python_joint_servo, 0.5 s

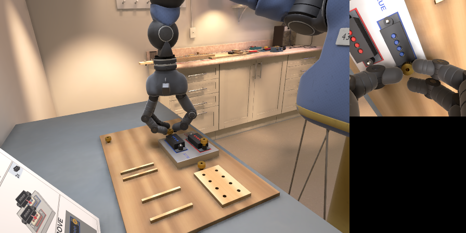R joints 123 43 -126 131 -66 9 -164, 580 -221 55, 1 0 -100, 92 -38 1, 9, tips 0 -18 159, 15 15 160, -15 10 160. Torso joints 608. Camera 749 333 319, -30 -89 -36, -94 34 -6
arm.servo_j([2.148, 0.742, -2.197, 2.295, -1.143, 0.164, -2.862])
arm.gripper.move(0.009)
arm.move_thumb(0.000, -0.018, 0.159)
arm.move_index(0.015, 0.015, 0.160)
arm.move_middle(-0.015, 0.010, 0.160)
torso.move(0.608)

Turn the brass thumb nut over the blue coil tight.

arm.servo_j([2.135, 0.745, -2.174, 2.301, -1.161, 0.164, -2.318])
arm.gripper.move(0.000)
arm.move_thumb(0.000, -0.003, 0.151)
arm.move_index(0.015, 0.001, 0.154)
arm.move_middle(-0.015, -0.001, 0.154)
torso.move(0.607)
